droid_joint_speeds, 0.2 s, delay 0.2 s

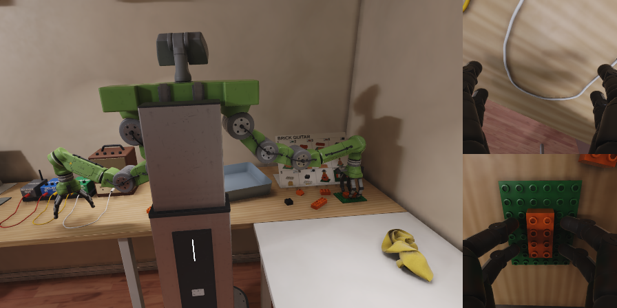R joints 81 42 16 43 135 127 51, 176 -771 34, 0 1 -100, 100 6 0, 47, tips 18 -31 146, 18 31 146, -18 31 146, -18 -34 146. L joints 79 -26 81 60 63 -151 105, 155 566 65, 0 0 -100, 51 -86 0, 126, tips 18 74 147, 18 -74 147, -18 -74 147, -18 74 147. Torso joints 657. Base. Camera -944 -100 673, 94 -6 -33, -8 -100 -4

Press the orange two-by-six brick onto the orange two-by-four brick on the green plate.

[0.05, -1.49, 1.38, 0.56, -0.72, 0.91, -1.57, 0.63, 0.000, 0.000, 0.000, 0.000, 0.000, 0.000, 0.000, 0.000, 0.000, 0.000, 0.000, 0.000, 0.00, -0.01, 0.00, 0.01, 0.00, 0.00, 0.00, 0.00, 0.000, 0.000, 0.000, 0.000, 0.000, 0.000, 0.000, 0.000, 0.000, 0.000, 0.000, 0.000, 0.001, 0.000, 0.000, 0.00]
